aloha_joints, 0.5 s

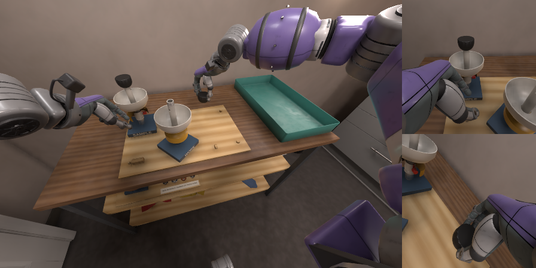R joints 139 53 -113 91 -96 47 -153, 628 -239 154, 1 0 -100, 96 27 1, 43, tips 15 13 124, 24 71 125, 6 71 125, -10 40 60. L joints 114 50 -80 120 -125 61 -87, 541 51 182, 6 -53 -85, -100 -10 0, 16, tips 15 -25 124, 15 -69 126, 7 -44 74, -10 -40 66. Torso joints 368. Base. Head -24 47. Camera 177 -32 447, 62 -27 -73, -40 -92 0
[1.981, 0.877, -1.391, 2.099, -2.176, 1.064, -1.519, 0.16, 0.015, -0.025, 0.124, 0.015, -0.069, 0.126, 0.007, -0.044, 0.074, -0.010, -0.040, 0.066, 2.431, 0.919, -1.980, 1.593, -1.668, 0.813, -2.664, 0.45, 0.015, 0.013, 0.124, 0.024, 0.071, 0.125, 0.006, 0.071, 0.125, -0.010, 0.040, 0.060, 0.368, 0.000, 0.000, 0.000, -0.413, 0.820]

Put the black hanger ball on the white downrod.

[1.982, 0.877, -1.391, 2.099, -2.176, 1.066, -1.518, 0.17, 0.015, -0.025, 0.124, 0.015, -0.068, 0.126, 0.007, -0.044, 0.073, -0.010, -0.041, 0.065, 2.587, 0.933, -1.905, 1.796, -1.504, 0.944, -2.773, 0.29, 0.016, 0.029, 0.122, 0.023, 0.062, 0.124, 0.006, 0.064, 0.123, -0.010, 0.042, 0.056, 0.368, 0.000, 0.000, 0.000, -0.412, 0.820]
